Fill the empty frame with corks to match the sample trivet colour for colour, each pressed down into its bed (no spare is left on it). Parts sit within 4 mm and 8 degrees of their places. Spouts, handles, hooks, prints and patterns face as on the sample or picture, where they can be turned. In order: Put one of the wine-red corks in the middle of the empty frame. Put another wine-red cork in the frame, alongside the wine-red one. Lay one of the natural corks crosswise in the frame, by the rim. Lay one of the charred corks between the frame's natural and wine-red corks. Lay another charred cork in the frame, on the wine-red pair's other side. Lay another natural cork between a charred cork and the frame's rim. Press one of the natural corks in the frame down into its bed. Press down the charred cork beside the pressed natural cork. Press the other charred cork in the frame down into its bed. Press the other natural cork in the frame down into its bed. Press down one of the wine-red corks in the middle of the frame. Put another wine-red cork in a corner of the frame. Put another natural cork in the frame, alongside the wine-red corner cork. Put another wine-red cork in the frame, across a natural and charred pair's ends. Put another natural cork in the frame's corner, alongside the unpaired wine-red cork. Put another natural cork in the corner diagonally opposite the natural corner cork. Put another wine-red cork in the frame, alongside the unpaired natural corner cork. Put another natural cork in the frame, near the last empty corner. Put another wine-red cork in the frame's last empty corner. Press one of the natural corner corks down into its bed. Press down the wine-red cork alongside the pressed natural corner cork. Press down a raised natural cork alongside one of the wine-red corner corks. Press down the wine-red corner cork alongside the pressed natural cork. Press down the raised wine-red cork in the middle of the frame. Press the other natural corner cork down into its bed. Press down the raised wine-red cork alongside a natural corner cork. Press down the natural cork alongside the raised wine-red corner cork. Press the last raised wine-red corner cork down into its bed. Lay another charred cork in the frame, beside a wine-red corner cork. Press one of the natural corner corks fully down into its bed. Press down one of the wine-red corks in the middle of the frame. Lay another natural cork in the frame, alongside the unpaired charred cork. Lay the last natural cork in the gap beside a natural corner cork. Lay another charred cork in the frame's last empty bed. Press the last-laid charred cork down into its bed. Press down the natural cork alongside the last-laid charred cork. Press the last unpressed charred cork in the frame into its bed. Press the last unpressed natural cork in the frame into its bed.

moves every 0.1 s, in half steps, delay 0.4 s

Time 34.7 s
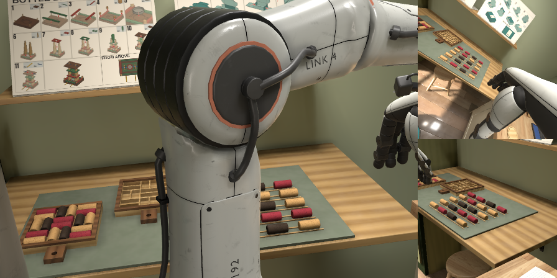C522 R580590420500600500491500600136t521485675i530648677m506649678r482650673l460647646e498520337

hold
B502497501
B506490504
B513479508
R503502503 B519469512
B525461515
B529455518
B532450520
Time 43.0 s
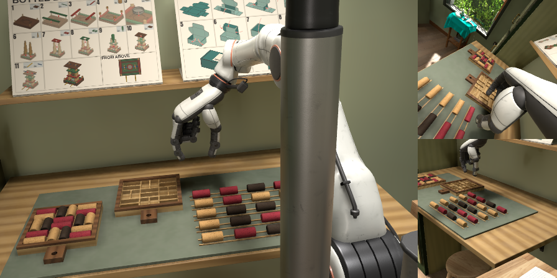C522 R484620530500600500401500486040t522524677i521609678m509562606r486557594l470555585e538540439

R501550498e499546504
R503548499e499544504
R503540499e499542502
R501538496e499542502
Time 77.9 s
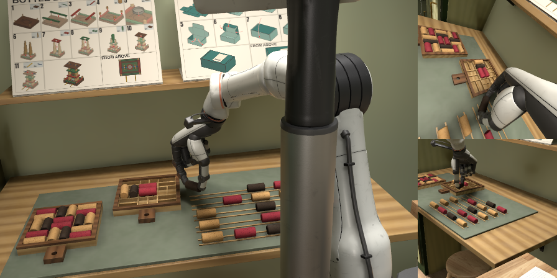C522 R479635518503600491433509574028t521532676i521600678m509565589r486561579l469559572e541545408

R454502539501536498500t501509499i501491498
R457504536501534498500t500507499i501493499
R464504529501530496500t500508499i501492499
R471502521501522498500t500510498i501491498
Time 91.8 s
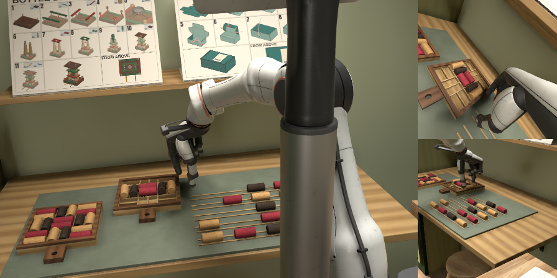C522 R476638532503600505445498583040t522524677i521609678m509562606r486557594l470555584e539547412

R540500483501462498500
R540500483501462498500
R540502483500462500500
R540504483501462498500
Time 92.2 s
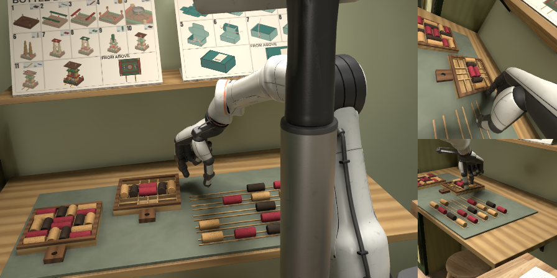C522 R484637529503600507425497567040t522524677i521609678m509562606r486557594l470555584e541546412

R540506483499462497500
R538504482499462497500
R540506485499462497500
R540508485499464497500
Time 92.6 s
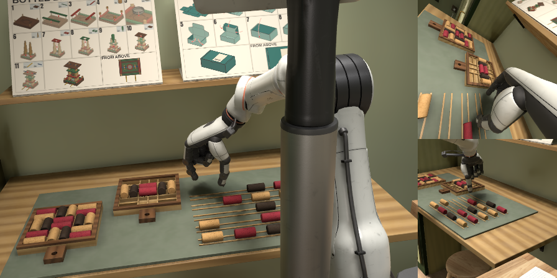C522 R492638526501599510409497542040t522524677i521609678m509562606r486557594l470555584e544546413

R537508486499466497500
R533506486499468496500
R526506488499476497500
R519504490499484497500
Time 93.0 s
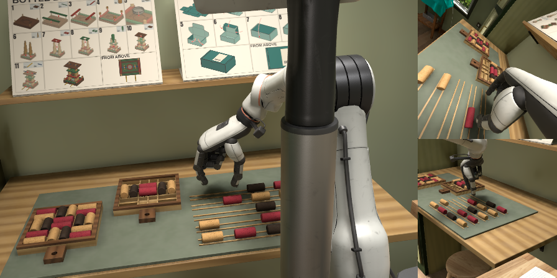C522 R501639522499599512401498511040t522524677i521609678m509562606r486557594l470555584e547548417

R511502493499490497500
hold
R501500498498500499500
hold
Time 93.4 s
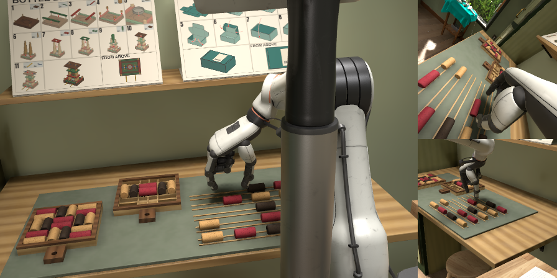C522 R507640520498599514401499490040t522524677i521609678m509562606r486557594l470555584e548549420

hold
hold
R492490499499514502500t500507500i500494500
R480482503497528501500t500512500i500488500
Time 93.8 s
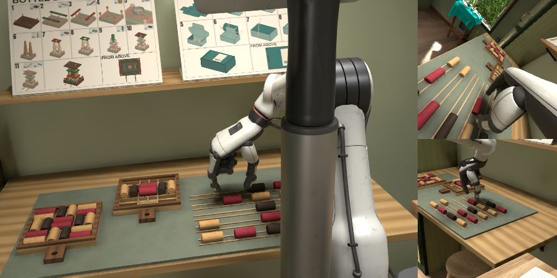C522 R508641519498599513401500487040t522524677i521609678m509562606r486557594l470555584e548549421

R463482503497534501500t500513500i500487500
R449486507499536502500t500511500i500487500
R439490510499538502500t500510500i501486500
R432492512499538504500t500510500i501487500
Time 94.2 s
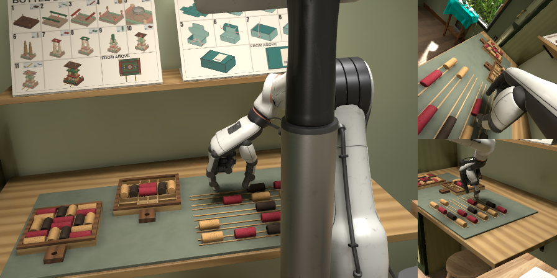C522 R506640520499599512400499494035t522527677i521606678m509562606r486557594l470555584e547549420

R430496511501538504500t500510500i501493500
R430496511501538503500t500503499i501494498
R430496511501538503500t501514495i503483494m500500497r500500497l500501498
R430498511501538503500t500502500i500499500m499500500r500500501l500500501
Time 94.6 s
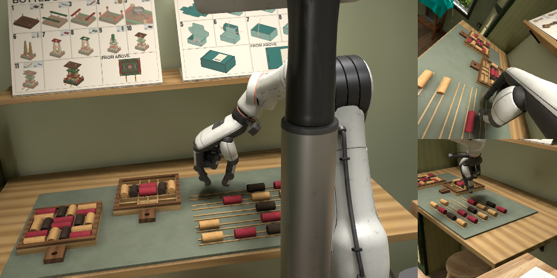C522 R495637522501600509402499522012t522542677i522589679m509562606r486557594l470555584e545547416

R430498511501538504500t500509498i500493498m500500498r500500499l500500499
R430498511501538504500t501517494i502485494m500500496r500501496l501501497
R429498513501538503500t499497501i499505501m500500501r500500501l501500500
R428496510499536502500t500496502i499505502m500500501r500500501l501500500
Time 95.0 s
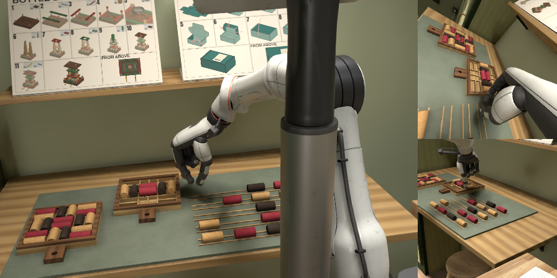C522 R478637525503600507415499552000t522554674i524574675m509562604r486557592l470556583e540547414

R428496512501536503500t500493503i499509503m500500503r500500503l500500502
R429496513501538503500t500496501m500500501r500500501l500500501
R430498511499538504500i499503501
R430498511499538502500
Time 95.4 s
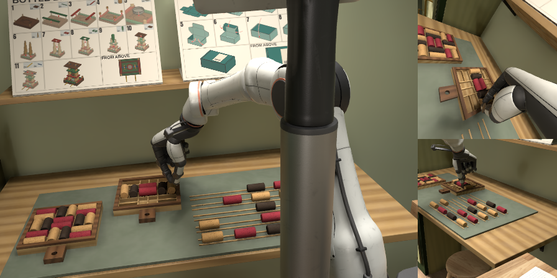C522 R462637528503600504433499574000t521554675i523578677m509562604r486557593l470556583e534548416

R432502512501538503500
R432504512501538503500
R438506512499534502500t500501500
R447506511499530502500
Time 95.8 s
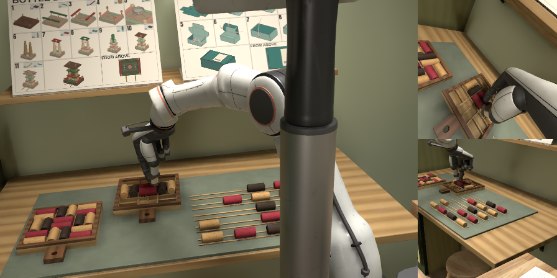C522 R449637531502600501453499588001t522550676i522582678m509562605r486557594l470556584e527551419

R459506507500524500500
R471506504500516500500
R484516503
R498528499502502501500
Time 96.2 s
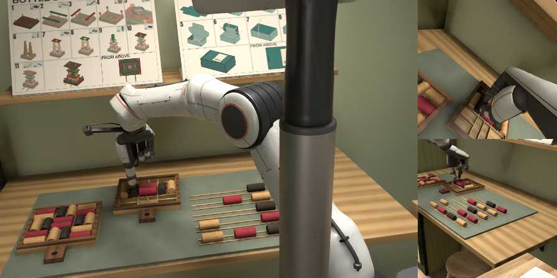C522 R434639533500600500479500598000t522550676i522582679m509562605r486557594l470556584e516558425

R503532499
R503534497500500500500i500501500
R505532498
R505522498
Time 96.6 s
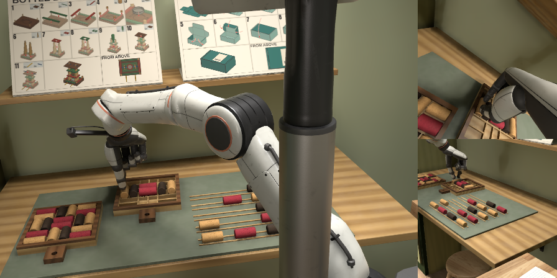C522 R428642535500600500489501599000t522551676i522582678m509562605r486557594l470556584e508564428

R505496498
R509472499
R531466503
R552480504
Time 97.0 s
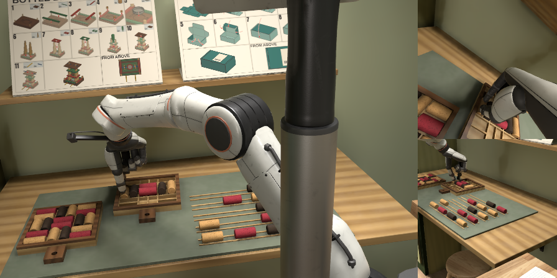C522 R428644535500600501489499599000t522551676i523582678m509562605r486557594l470556584e508565428

R540510502
R515528499
R501534496
R503532497
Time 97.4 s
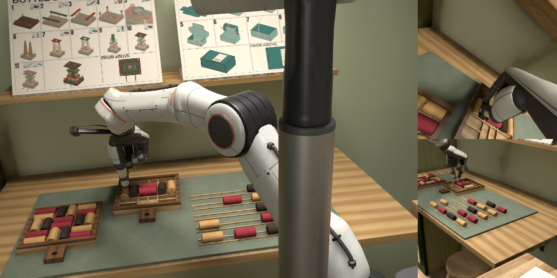C522 R434640535500600500490500599000t522551676i523582678m509562605r486557594l470556584e512562427

R503526497
R503522499
R503498499
R503472497
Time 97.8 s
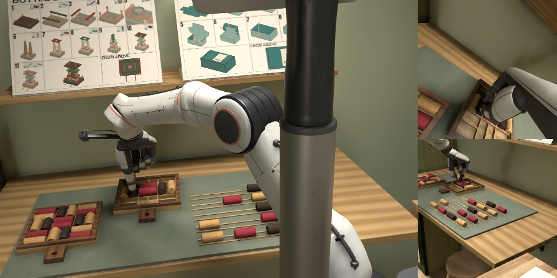C522 R435644535500600501489499599000t521551676i523582678m509562605r486557594l470556584e512561427

R503468499
R503478499
hold
hold
